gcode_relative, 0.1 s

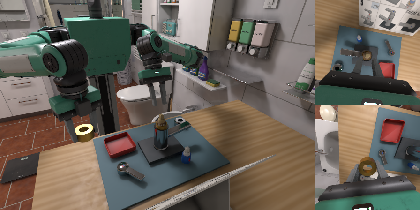R 731 -223 219, -1 0 -100, -28 96 0, 49. L 679 49 219, 43 -4 -90, -8 -100 0, 28. Base. Camera 1172 -239 531, -76 43 -49, 49 87 1

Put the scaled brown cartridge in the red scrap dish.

T1 G91 G1 X0.0 Y0.0 Z0.0 A0.0 B0.0 C0.0 S39.2
T2 G91 G1 X4.7 Y-0.2 Z-10.2 A0.0 B0.0 C0.2 S28.1
